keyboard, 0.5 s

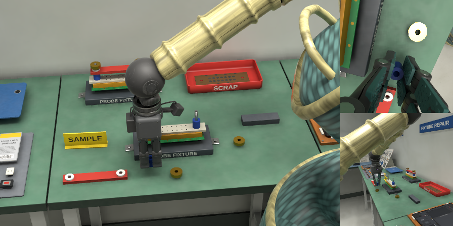R -72 912 1010, 0 100 0, 9 0 -100, 15. Camera 963, -2 61 79, 100 3 0

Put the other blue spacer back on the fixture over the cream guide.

> a14 r77 w56 x5
